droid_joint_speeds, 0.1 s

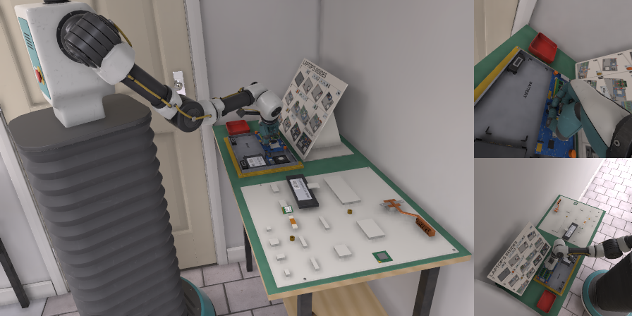R joints 36 -7 56 25 -70 -57, 586 -78 14, 1 1 -100, 57 82 1, 0, tips 18 36 105, 19 55 106, 6 44 72, -10 40 65, -21 39 59. Torso joints 436. Base. Camera -234 -1114 642, 49 74 -46, 81 -58 -7

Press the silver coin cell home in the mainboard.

[0.03, 0.01, -0.18, 0.04, 0.13, -0.07, 1.00, 0.000, 0.000, 0.000, 0.000, 0.000, 0.000, 0.000, 0.003, -0.017, 0.000, 0.000, 0.000, 0.000, 0.000, -0.010, -0.001, 0.000, 0.000, 0.00]
